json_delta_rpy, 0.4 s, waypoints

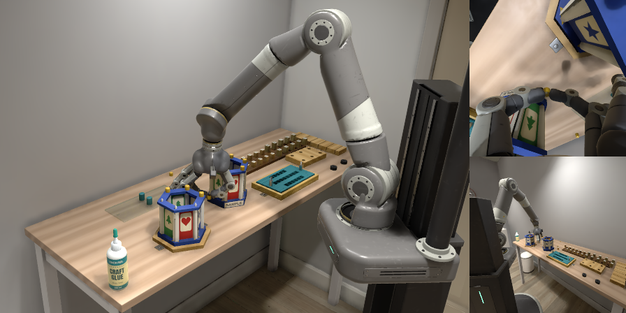R 457 -267 63, 3 -11 -99, 100 -4 4, 6, tips 0 -17 158, 30 115 165, 0 12 160, -30 115 164. Base. Camera 524 1062 788, -10 -91 -40, -100 9 4

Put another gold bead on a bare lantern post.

{"arm": {"position": {"x": 55.7, "y": 9.8, "z": 77.7}, "rotation": {"roll": -0.8, "pitch": 0.0, "yaw": 0.0}, "grip": 0.00, "thumb": {"thumb_x": 0.0, "thumb_y": 7.1, "thumb_z": -2.9}, "index": {"index_x": 0.0, "index_y": -1.9, "index_z": 2.1}, "middle": {"middle_x": 0.0, "middle_y": -10.0, "middle_z": -4.8}, "ring": {"ring_x": 0.0, "ring_y": -1.2, "ring_z": 1.4}}}
